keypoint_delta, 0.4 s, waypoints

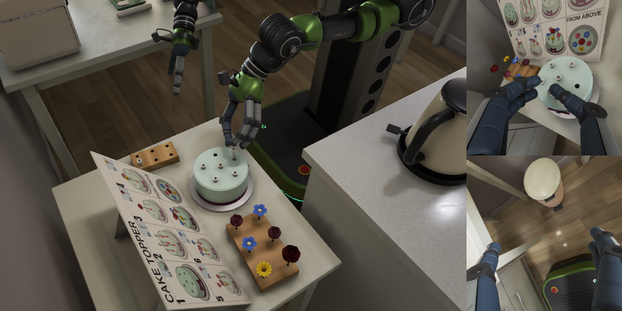R -172 702 878, -24 92 -31, -17 27 95, 126, tips 0 -75 146, 12 74 147, -12 74 147. L 1 601 548, -23 58 -79, -66 51 56, 14, tips 0 16 145, 12 -14 146, -12 -17 147. Base. Camera 730, 0 77 64, 100 0 0

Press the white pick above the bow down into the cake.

R500500500i500500500m500500500 L513504488496503502503497496t500503500i500497501m500499500 B500500500
